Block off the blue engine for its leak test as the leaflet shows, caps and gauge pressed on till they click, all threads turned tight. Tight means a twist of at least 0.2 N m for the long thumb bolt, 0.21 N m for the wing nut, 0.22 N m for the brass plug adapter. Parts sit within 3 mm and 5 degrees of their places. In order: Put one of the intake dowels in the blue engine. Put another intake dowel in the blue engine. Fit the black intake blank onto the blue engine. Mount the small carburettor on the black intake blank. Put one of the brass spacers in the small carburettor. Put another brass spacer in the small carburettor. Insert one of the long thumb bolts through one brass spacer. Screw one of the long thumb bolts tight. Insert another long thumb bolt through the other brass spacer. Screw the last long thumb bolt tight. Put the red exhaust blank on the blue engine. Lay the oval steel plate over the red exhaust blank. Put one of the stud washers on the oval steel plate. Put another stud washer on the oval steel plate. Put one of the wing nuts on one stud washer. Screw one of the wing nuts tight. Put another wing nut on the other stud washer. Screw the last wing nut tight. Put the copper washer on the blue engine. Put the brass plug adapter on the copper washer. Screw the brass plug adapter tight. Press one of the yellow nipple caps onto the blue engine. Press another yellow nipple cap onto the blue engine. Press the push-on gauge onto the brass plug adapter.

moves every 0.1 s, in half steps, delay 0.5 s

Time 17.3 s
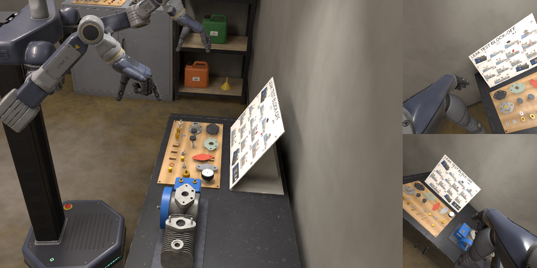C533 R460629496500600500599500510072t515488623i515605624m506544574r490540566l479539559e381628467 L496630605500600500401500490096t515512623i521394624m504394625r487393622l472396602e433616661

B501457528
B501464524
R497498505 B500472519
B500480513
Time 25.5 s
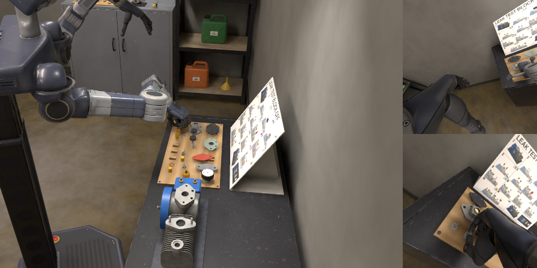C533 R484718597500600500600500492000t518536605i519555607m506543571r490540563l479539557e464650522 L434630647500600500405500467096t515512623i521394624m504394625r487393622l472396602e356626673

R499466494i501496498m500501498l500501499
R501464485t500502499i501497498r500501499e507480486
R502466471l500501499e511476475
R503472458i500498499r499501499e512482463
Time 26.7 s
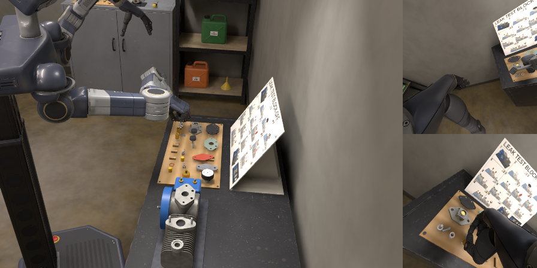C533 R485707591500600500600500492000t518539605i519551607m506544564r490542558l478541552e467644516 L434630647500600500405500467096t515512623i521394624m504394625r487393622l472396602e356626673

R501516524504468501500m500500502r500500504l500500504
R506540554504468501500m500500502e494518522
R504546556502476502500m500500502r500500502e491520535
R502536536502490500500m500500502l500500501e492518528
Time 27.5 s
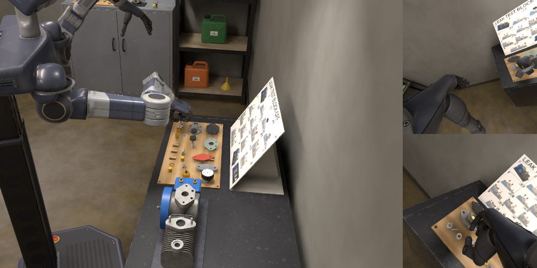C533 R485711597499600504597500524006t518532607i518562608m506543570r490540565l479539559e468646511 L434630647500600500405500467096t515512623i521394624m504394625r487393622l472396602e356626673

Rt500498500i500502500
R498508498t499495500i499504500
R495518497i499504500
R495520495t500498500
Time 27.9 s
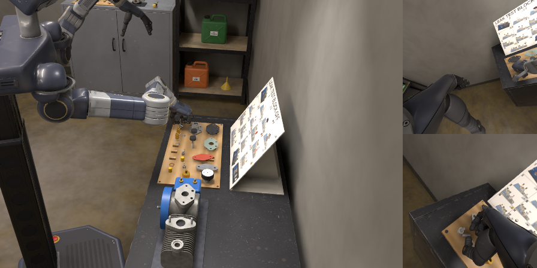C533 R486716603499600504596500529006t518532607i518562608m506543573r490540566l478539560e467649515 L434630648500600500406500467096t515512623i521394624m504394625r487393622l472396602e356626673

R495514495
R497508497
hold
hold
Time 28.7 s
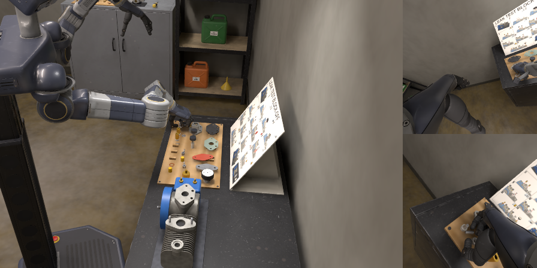C533 R485720603499600504596500529012t517528607i517567608m506543574r490540566l478539560e466651515 L434630647500600500405500467096t515512623i521394624m504394625r487393622l472396602e356626673

R499502496
Rt500499500
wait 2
R499502496t500504501i500496501
hold
R499504496t500504500i500495500
Rt500503500i501495500
R500502498i501495500
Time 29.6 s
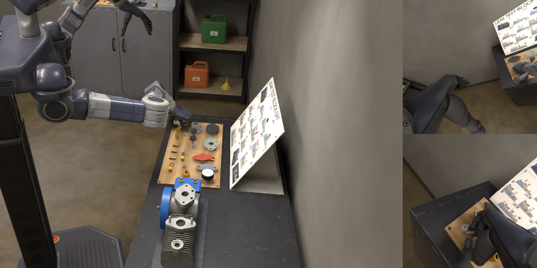C533 R485721603499600505596499528012t517527606i517566607m506543574r490540566l478539560e466652515 L433630647500600500405500467096t515512623i521394624m504394625r487393622l472396602e356626673

Rt500502500i500495500
Rt500503500i500495500
R499504496t500503500i500495500
Rt500503500
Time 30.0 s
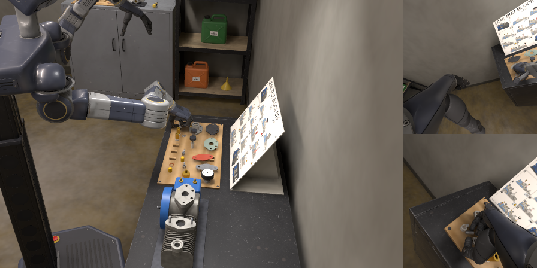C533 R485721603499600505596499528007t517531606i518562608m506543574r490540566l478539560e466652515 L433630647500600500405500467096t515512623i521394624m504394625r487393622l472396602e356626673

R497502497t500499500i500500501
Rt500501499i500498499m500500499r500500499l501500499
R497504497t501502498i501497498m500500497r500500497l501500497
Rt501504498i501496498
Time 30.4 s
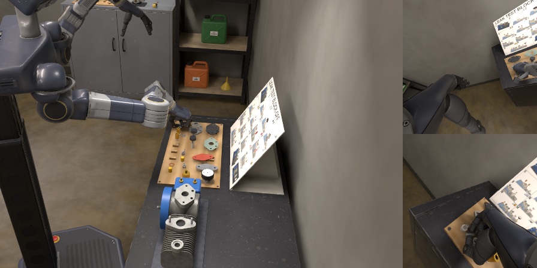C533 R485721603499600505596499528000t517534606i519556608m506543574r490540566l478539560e466652515 L434630647500600500405500467096t515512623i521394624m504394625r487393622l472396602e356626673

Rm500500497r500500497l501500497
Rm500500497r500500497l500500498
Rm500500497l500500498
Rm500500497r500500497l500500498
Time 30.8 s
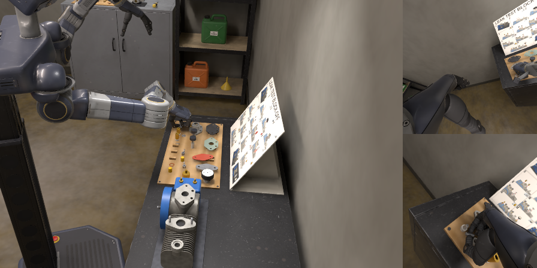C533 R485721603499600505596499528000t517535606i519555607m506543573r490540565l479539559e466652515 L434630647500600500405500467096t515512623i521394624m504394625r487393622l472396602e356626673

R500498498m500500497l500501498
R498498498
R497496497m500501498r500501499l500501499
R497492497
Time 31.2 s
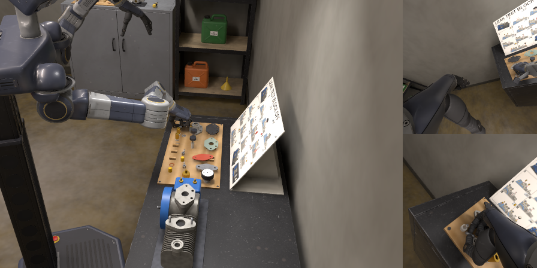C533 R485721603499600505596499528000t518536605i519554607m506543569r490540561l479539555e466652515 L434630647500600500405500467096t515512623i521394624m504394625r487393622l472396602e356626673

R499486496
R500482498i501496498r499501499l500501499
R500480498
R498480498
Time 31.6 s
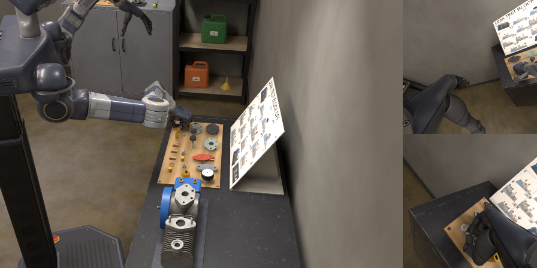C533 R485721603499600505596500528000t518536605i519554607m506543566r490540559l479540553e466652515 L434630647500600500405500467096t515512623i521394624m504394625r487393622l472396602e356626673

R497482497
hold
R500496498
hold
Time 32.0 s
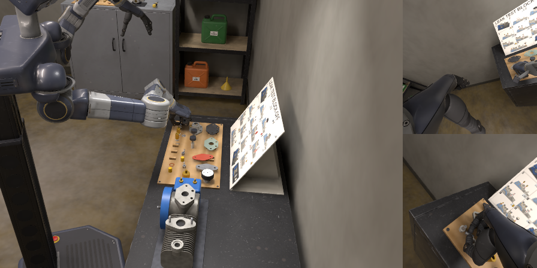C533 R485718603499600505596500528000t518536605i520554607m506544565r490541558l478541552e466651515 L434630647500600500405500467096t515512623i521394624m504394625r487393622l472396602e356626673

hold
R504478483500502500500
R511456465500506500500e510474469
R520450440500506500500e512470450
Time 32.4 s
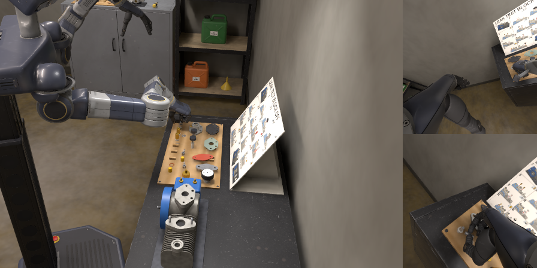C533 R485715602499600505596500528000t518536605i520554607m506544565r490542558l478542552e467650514 L434630647500600500405500467096t515512623i521394624m504394625r487393622l472396602e356626673

R528454420500506500500e511476426
R533464407500506502500e507476417
R536474402500506502500
R536486402500508500500
R536496402498508500500e488496415
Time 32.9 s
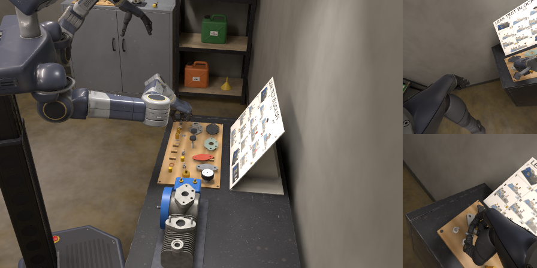C533 R487711599499600505597500526000t518536605i520554607m506544565r490542558l478542552e468647511 L434630648500600500405500467096t515512623i521394624m504394625r487393622l472396602e356626673

R534512403498506500500e483498420
R534530409500506500500e478510427
R525556427500506500500e480528447
R517574447500506500500e486536472
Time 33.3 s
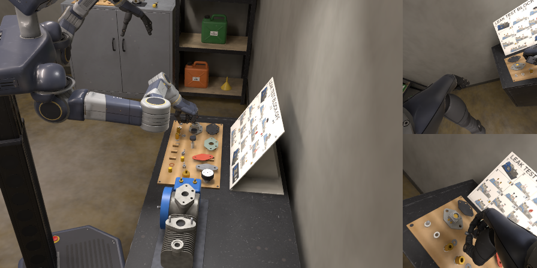C533 R494703581499600505598500521000t518536605i520554607m506544565r490542558l478542552e469642493 L434630647500600500405500467096t515512623i521394624m504394625r487393622l472396602e356626673

R509564474
R502542491
R498520498
R498506498
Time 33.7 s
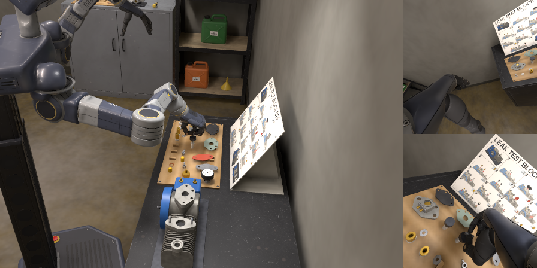C533 R501705560499600505599500516000t518536605i520554607m506544565r490542558l478542552e465642475 L434630647500600500405500467096t515512623i521394624m504394625r487393622l472396602e356626673

hold
hold
hold
hold
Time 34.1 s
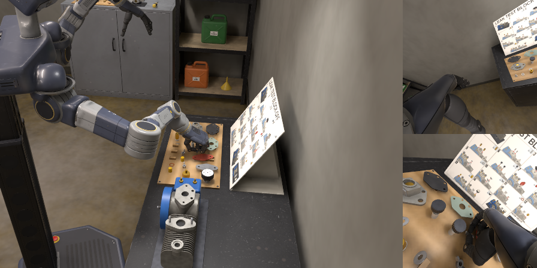C533 R504719553499600505599500514000t518536605i520554607m506544565r490542558l478542552e463649471 L434630647500600500405500467096t515512623i521394624m504394625r487393622l472396602e356626673

hold
R498500500
R498502500
R500504498
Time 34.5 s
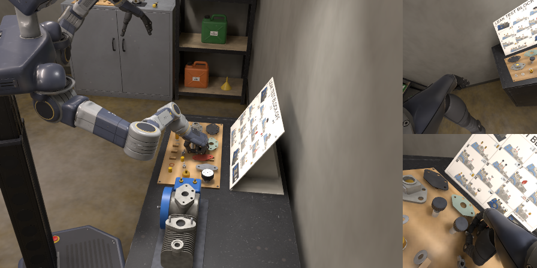C533 R504720553499600505599500513000t518536605i520554607m506544565r490542558l478542552e463650471 L434630647500600500405500467096t515512623i521394624m504394625r487393622l472396602e356626673

R500504498
hold
R498502498
R498504498t500502500i500496498r500501499
hold
R498502498
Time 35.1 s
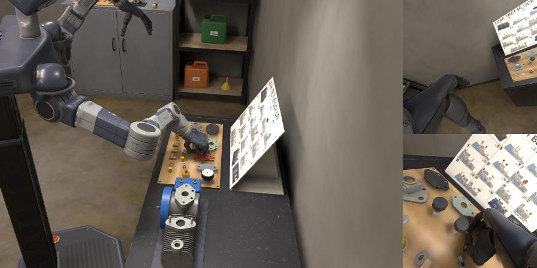C533 R504720553499600505599500513000t518536605i520554607m506544565r490542558l478542552e463650471 L434630647500600500405500467096t515512623i521394624m504394625r487393622l472396602e356626673

hold
hold
R498500498t500501500i500498499
Rt500501500i501500500
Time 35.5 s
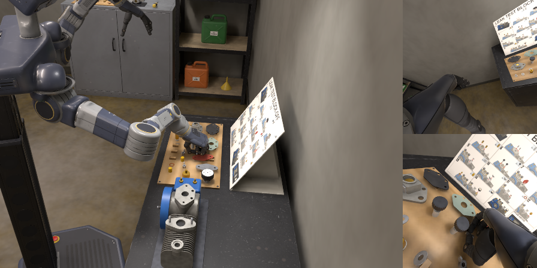C533 R504721553499600505599500513000t518536605i520554607m506544565r490542557l478542552e463651471 L434630647500600500405500467096t515512623i521394624m504394625r487393622l472396602e356626673

Rt500498500i500502500
Rt500497501i500503500
Rt500495501i499504500
Rt500495500i499507500m500500502r500500502l500500502
Rt500497500i499507500m500499505r500498503l500499504
Ri499506500m500499507r501497504
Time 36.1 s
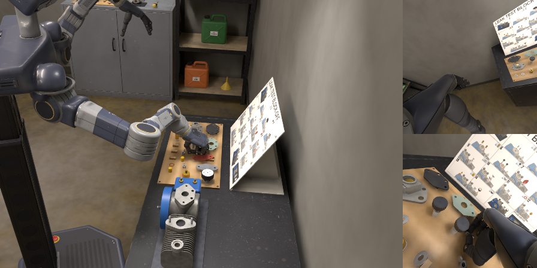C533 R504720553499600505599500513000t518535606i519554607m506544565r490542557l478542552e463651471 L434630647500600500405500467096t515512623i521394624m504394625r487393622l472396602e356626673

Rt500501501i499504501m500500506r500498504l501498503
Rt499500500i500501500m500500505r500500506l501498504
R497498497t500502499i500497499m500500501r500501503l501499502
R499498494508498500500t500503499i500495499m500500497r500501499l500501499
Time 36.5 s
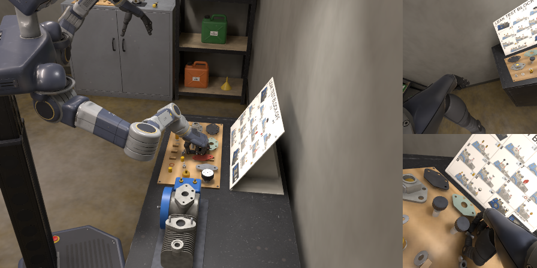C533 R504721553499600505599500513006t518531606i519558607m506544565r490542557l478542552e463651471 L434630647500600500405500467096t515512623i521394624m504394625r487393622l472396602e356626673

R498496490515494501500i500496499m500500497l501500497
R498498492513494501500t500499501i500501501m500500502r500500502l500500502
R497500497m500500502r500500502l500499503
Rt500499501m500500502r500500502l500500502
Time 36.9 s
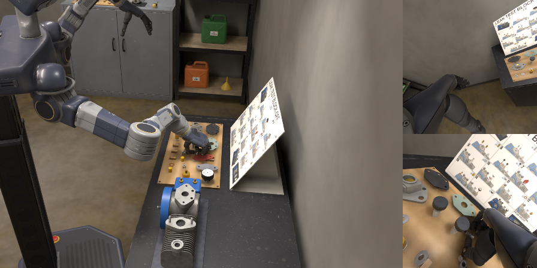C533 R504721553499600505599500513009t518530606i518564607m506543573r490540563l478539557e463651471 L434630647500600500405500467096t515512623i521394624m504394625r487393622l472396602e356626673

Rm500500501r500500501l500500501
hold
hold
hold
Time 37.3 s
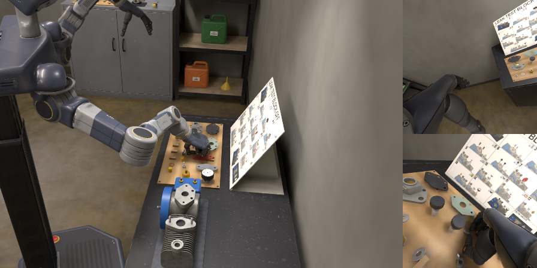C533 R504720552498599512599500516004t518533606i518560607m507543572r490540563l479539557e460652466 L434630647500600500405500467096t515512623i521394624m504394625r487393622l472396602e356626673

R498502498
R498504498
R498506498
Rt500499500
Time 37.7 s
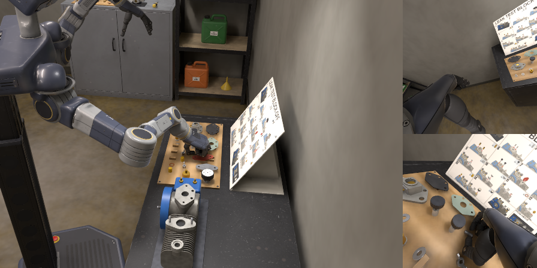C533 R504720553498599512599500517006t518532607i518563607m507543574r490540566l478539560e460652466 L434630647500600500405500467096t515512623i521394624m504394625r487393622l472396602e356626673

hold
Rt500499501
Rt500499501
Ri499500501
Rt500503501i500497501
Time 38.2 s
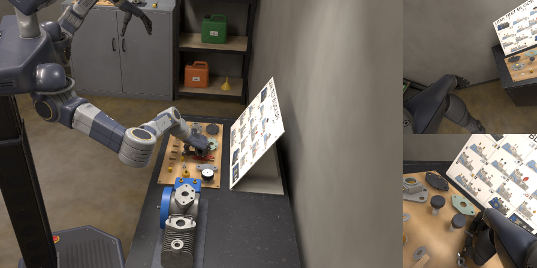C533 R504721553498599513599500517006t518532606i518563607m507543574r490540566l478539560e460653466 L433630647500600500405500467096t515512623i521394624m504394625r487393622l472396602e356626673

Rt500504501i500496501
R498502498i500495501
Rt500503500i501495500
Ri501495500
Rt500502500i501495500
Rt500498500i499500500
Rt500500499i500499499m500500499r500500499l501500499
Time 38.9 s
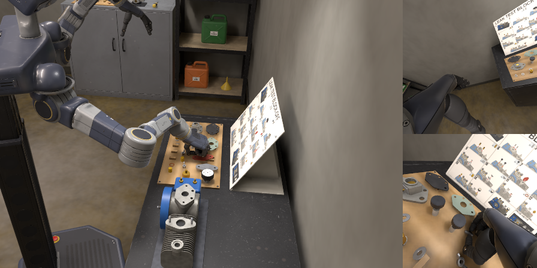C533 R504721553498599513599500517002t517534606i518560608m507543574r490540566l478539560e460653466 L433630647500600500405500467096t515512623i521394624m504394625r487393622l472396602e356626673

Rt500502498i500498498m500500497r500500497l501500497
Rt501503499i501497499
Rm500500497r500500497l501500497
Rm500500497r500500497l501500497
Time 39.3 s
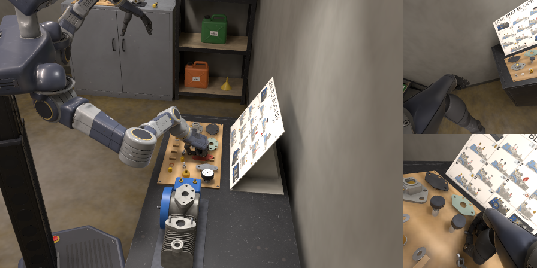C533 R504721553498599513599500517000t517536606i519555608m507543574r490540566l478539560e460653466 L434630647500600500405500467096t515512623i521394624m504394625r487393622l472396602e356626673

Rt500503499i500497499m500500497
R498498498m500500497r500500497l500500498
Rm500500497l500501498
R498494498
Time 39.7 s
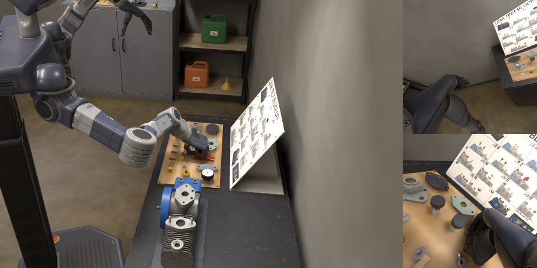C533 R504721553498599512599500517000t518536605i519554607m507543571r490540563l479539557e460653466 L434630647500600500405500467096t515512623i521394624m504394625r487393622l472396602e356626673

R498490498m500501498r499501499
R500488498
R500484498m500501499r500501499l500501499
R500482498
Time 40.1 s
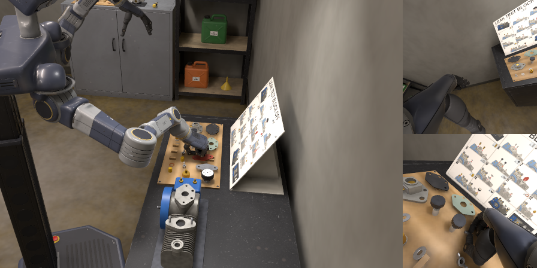C533 R504721553498599512599500517000t518536605i519554607m507543567r490540560l479539554e460653466 L434630647500600500405500467096t515512623i521394624m504394625r487393622l472396602e356626673

hold
R498496498i501496498r500501499
hold
hold
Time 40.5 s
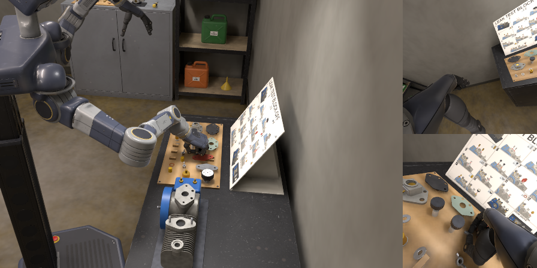C533 R504719552498599512599500517000t518536605i519554607m507544565r490541558l479540553e460652466 L434630647500600500405500467096t515512623i521394624m504394625r487393622l472396602e356626673

hold
R500494498498500500500
R498480492485500497500
R496466482470500494500
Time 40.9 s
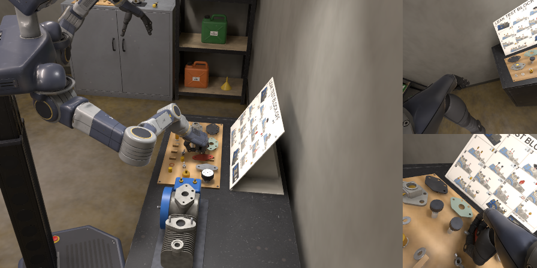C533 R504717552498599512599500517000t518536605i519554608m507545565r490542557l479541552e460651466 L434630647500600500405500467096t515512623i521394624m504394625r487393622l472396602e356626673

R492456463463500492500e517442523
R490452445461500492500e510434508
R492452432461500492500e502442502
R491456428463500492500e497446497
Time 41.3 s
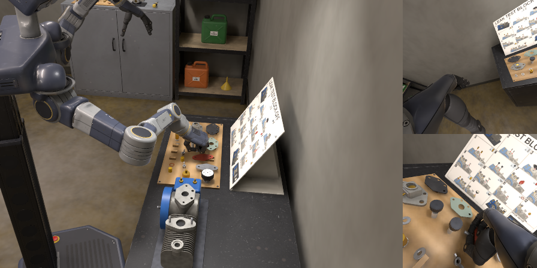C533 R504716552498599510599500516000t518536606i519554608m507545565r490542557l479541552e460650466 L434630647500600500405500467096t515512623i521394624m504394625r487393622l472396602e356626673

R492458426463500492500
R492462426462500494500
R490464426462500494500
R490466426461500492500e493458497
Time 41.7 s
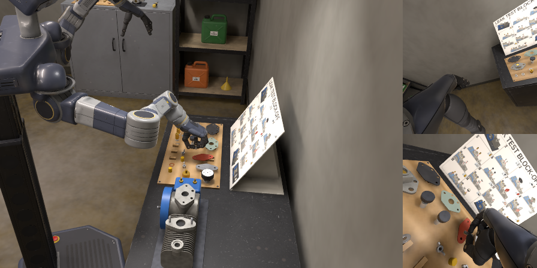C533 R503707542504599484599499517000t518536606i519554608m507545565r490542557l479541552e463639469 L434630647500600500406500467096t515512623i521394624m504394625r487393622l472396602e356626673

R492468426463500492500e491458496
R492468424463500492500
R489470422461500492500e488488484
R491470422461500492500e489504476
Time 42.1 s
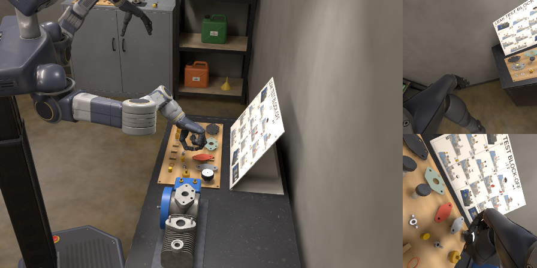C533 R501698525510590457598498517000t518536606i519554608m507545565r490542557l479541552e462628468 L434630647500600500405500467096t515512623i521394624m504394625r487393622l472396602e357626673

R491474422463500492500e487514470
R491474420463500492500e485514466
R491476420463500492500e481508469
R491478420461500492500e482504471
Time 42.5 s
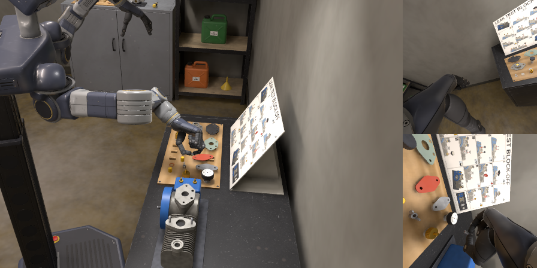C533 R500690508515574434598496519000t518536606i519554608m507545565r490542557l479541552e460619466 L434630647500600500406500467096t515512623i521394624m504394625r487393622l472396602e356626673

R491480420461500492500e479504468
R491484418463500492500e476506466
R492488416463500492500e475504469
R492494418465500491500e481494479
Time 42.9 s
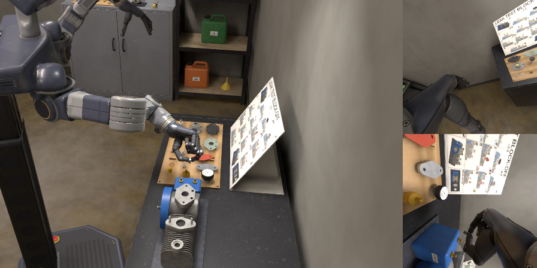C533 R498683490519552417598496520000t518536606i519554608m507545565r490542557l479541552e456621459 L434630647500600500405500467096t515512623i521394624m504394625r487393622l472396602e356626673

R493506438478500494500e487496486
R494512464
R497510484
R497502495500500500500
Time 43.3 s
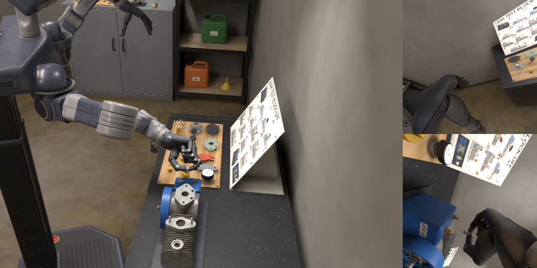C533 R497678472522525406598496521000t518536606i519554608m507545565r490542557l479541552e451622452 L434630647500600500405500467096t515512623i521394624m504394625r487393622l472396602e356626673

R498500498
hold
hold
R498498500
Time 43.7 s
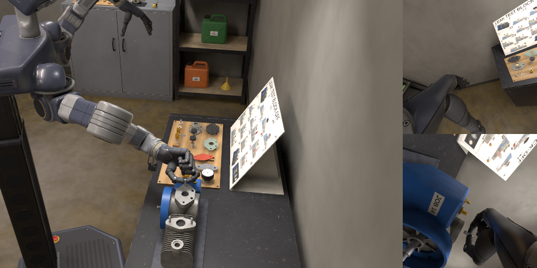C533 R496679461523512403597495522000t518536606i519554608m507545565r490542557l479541552e447621448 L434630647500600500405500467096t515512623i521394624m504394625r487393622l472396602e356626673

R498498502
hold
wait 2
R498506498
R498510498
